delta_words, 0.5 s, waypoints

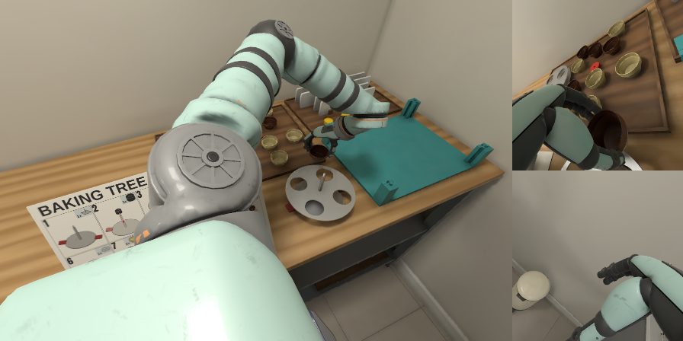R 574 228 -425, 0 100 0, 92 0 39, 81, tips 13 -10 103, 18 89 104, 3 90 105. L 182 519 529, 1 100 1, 85 0 -53, 52, tips 13 -8 105, 18 -72 106, 3 -72 106. Base. Head 67 48. Camera 612, -2 75 66, 100 3 0

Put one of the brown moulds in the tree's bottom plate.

R right 1 tipaway 0 L right 14 down 12 near 52 tipnear 1 cw 2 close 14t501493500i500504500m500504500 B500500500
